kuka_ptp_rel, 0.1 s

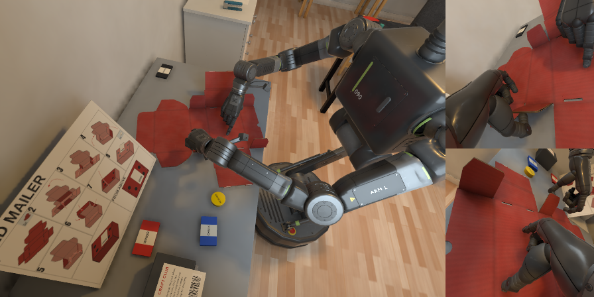R joints 19 42 -23 110 62 -71 -28, 417 -199 772, 0 -1 -100, 53 85 -1, 75, tips 15 -14 122, 15 108 123, 6 44 74, -10 40 66, -21 39 59. L joints 54 6 -47 64 64 -57 -35, 578 -64 809, 8 -18 -98, -39 90 -19, 26, tips 16 -18 107, 16 -75 108, 6 -43 75, -10 -40 66, -21 -39 60. Torso joints 267. Base. Camera 651 392 1503, -19 -53 -83, -98 18 10

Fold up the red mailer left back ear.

R: GRIP(59.2)
L: PTP_REL {A1 0.66, A2 -2.25, A3 -0.55, A4 -2.12, A5 -0.94, A6 0.84, A7 0.53}
L: GRIP(25.7)
